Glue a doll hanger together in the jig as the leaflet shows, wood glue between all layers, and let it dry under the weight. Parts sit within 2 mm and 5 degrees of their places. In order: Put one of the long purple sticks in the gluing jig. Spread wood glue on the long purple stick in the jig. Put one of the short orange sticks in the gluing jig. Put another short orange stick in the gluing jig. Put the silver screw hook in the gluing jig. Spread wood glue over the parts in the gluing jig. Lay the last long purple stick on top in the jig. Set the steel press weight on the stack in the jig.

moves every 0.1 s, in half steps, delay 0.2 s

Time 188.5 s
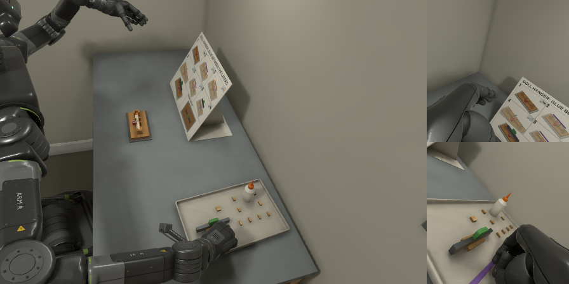C543 R529692350518596519564474572000t521543581i517552622m506543575r490540566l478539560e437629301 L441616536574561472470493405096t515512623i521394624m504394625r487393622l472396602e343638549

R499506502
R497506501
R497506501
R497508501
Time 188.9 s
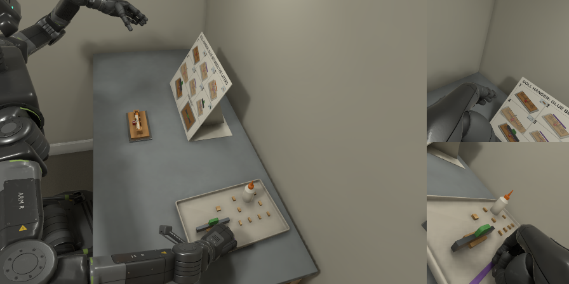C543 R529694350518596520564474572000t521543581i517552622m506543575r490540566l478539560e437629301 L441616536574561472470493405096t515512623i521394624m504394625r487393622l472396602e343638549

R497496501
R498496499i497499499
hold
Ri497499500
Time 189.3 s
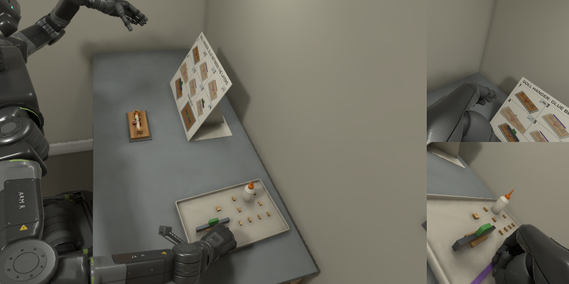C543 R529695350518596520564473572000t521543581i517552622m506543575r490540566l478539560e438629301 L441616536574561472470493405096t515512623i521394624m504394625r487393622l472396602e343638549

Ri497500500
hold
hold
hold
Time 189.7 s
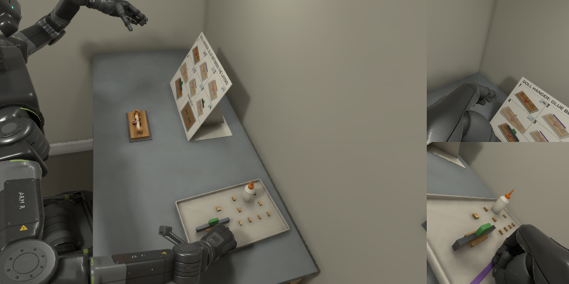C543 R529695350518596520564474572000t521543581i517551622m506543575r490540566l478539560e437629301 L441616536574561472470493405096t515512623i521394624m504394625r487393622l472396602e343638549

R499498504
R506500513
R512500521
R519498527
R519498527
